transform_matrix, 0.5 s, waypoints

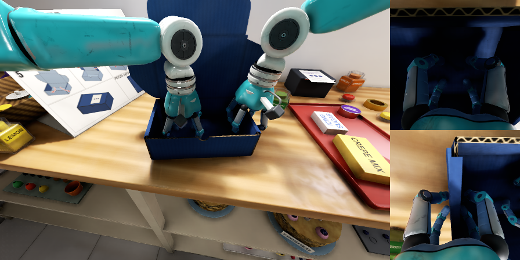R 453 -123 25, -1 13 -99, 68 73 10, 25, tips 0 -21 121, 17 0 119, 0 17 119, -22 0 120. L 442 28 14, 0 0 -100, -74 68 0, 55, tips 0 35 122, 34 0 122, 0 -33 122, -33 0 121. Base. Head 0 41. Camera 158 0 273, 75 0 -66, 0 -100 0
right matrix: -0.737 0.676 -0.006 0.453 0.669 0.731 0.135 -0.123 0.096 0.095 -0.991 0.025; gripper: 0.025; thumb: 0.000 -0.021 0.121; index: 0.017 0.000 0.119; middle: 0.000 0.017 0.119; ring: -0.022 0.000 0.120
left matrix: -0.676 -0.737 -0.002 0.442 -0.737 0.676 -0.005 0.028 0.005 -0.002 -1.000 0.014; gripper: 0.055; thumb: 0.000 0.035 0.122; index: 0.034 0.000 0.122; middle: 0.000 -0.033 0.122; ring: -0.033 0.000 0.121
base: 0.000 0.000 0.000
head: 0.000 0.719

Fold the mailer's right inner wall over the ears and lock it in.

right matrix: -0.733 0.680 -0.020 0.455 0.631 0.691 0.353 -0.128 0.254 0.246 -0.935 0.026; gripper: 0.007; thumb: 0.000 -0.012 0.117; index: 0.005 -0.001 0.113; middle: -0.001 0.004 0.113; ring: -0.005 -0.001 0.113
left matrix: -0.673 -0.739 -0.001 0.443 -0.739 0.673 -0.003 0.031 0.003 -0.001 -1.000 -0.002; gripper: 0.060; thumb: 0.000 0.036 0.123; index: 0.036 0.000 0.123; middle: 0.000 -0.036 0.123; ring: -0.036 0.000 0.123
